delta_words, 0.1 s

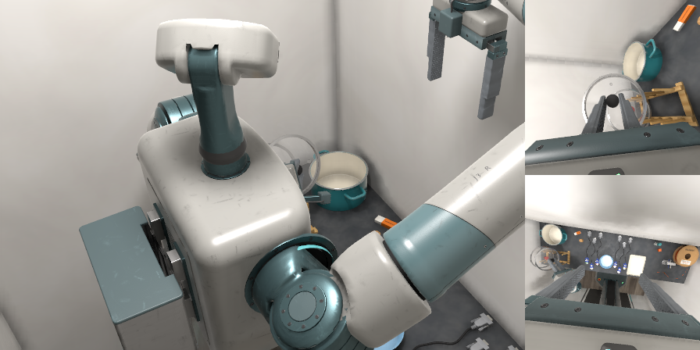R 278 670 962, 0 100 0, 42 0 -91, 128. L -15 1102 1287, 12 35 93, 18 91 -37, 29. Camera 1337, -6 65 76, 100 9 0

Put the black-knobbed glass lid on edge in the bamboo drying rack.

R right 0 tipaway 0 L left 15 down 19 near 18 tipaway 9 tipleft 5 close 29
